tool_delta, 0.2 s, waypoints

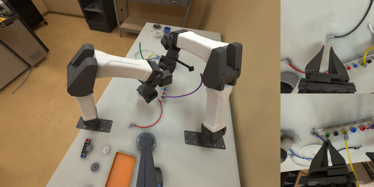R 186 520 472, -15 99 3, -32 -1 -95, 9. L -1 534 351, -10 98 17, 77 -3 63, 20. Camera 599, -1 85 53, 100 1 0

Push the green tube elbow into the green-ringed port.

R501502506500500500491 L500500500
